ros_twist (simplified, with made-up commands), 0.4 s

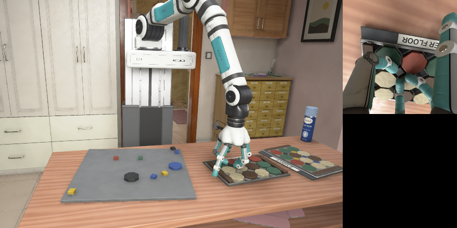R 567 276 16, 0 1 -100, 52 85 0, 22, tips 0 -19 133, 107 -35 135, 11 15 133, -11 15 133, -102 -33 137. Base. Camera 1347 -52 412, -96 13 -26, 13 99 4

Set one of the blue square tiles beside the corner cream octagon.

twist: {linear: {x: 0.009, y: -0.042, z: 0.076}, angular: {x: 0.00, y: 0.00, z: 0.00}}
gripper: {position: 0.028}
thumb: {thumb_x: 0.000, thumb_y: -0.007, thumb_z: 0.000}
index: {index_x: 0.009, index_y: -0.002, index_z: -0.010}
middle: {middle_x: 0.004, middle_y: 0.007, middle_z: 0.000}
ring: {ring_x: -0.004, ring_y: 0.003, ring_z: 0.000}
little: {little_x: -0.020, little_y: -0.007, little_z: -0.015}
cmd_vel: {linear: {x: 0.000, y: 0.000}, angular: {z: 0.000}}
